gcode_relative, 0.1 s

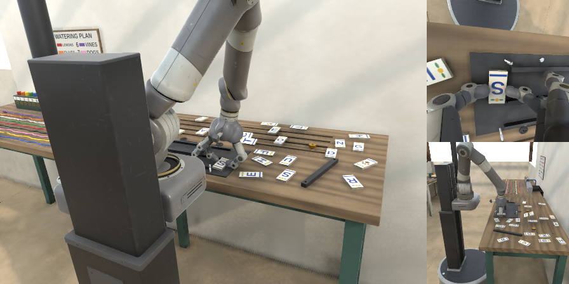R 387 -16 874, 0 21 -98, 0 98 21, 27, tips 0 -27 158, 30 101 174, 0 23 160, -30 101 174. Base. Camera -522 -505 1382, 80 46 -38, 47 -88 -6

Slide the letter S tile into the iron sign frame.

G91 G1 X-0.5 Y1.7 Z0.1
M100 (thumb) 0.0 -2.1 0.0
M100 (index) 0.0 -0.1 -1.0
M100 (middle) 0.0 1.9 0.0
M100 (ring) 0.0 -0.1 -1.0
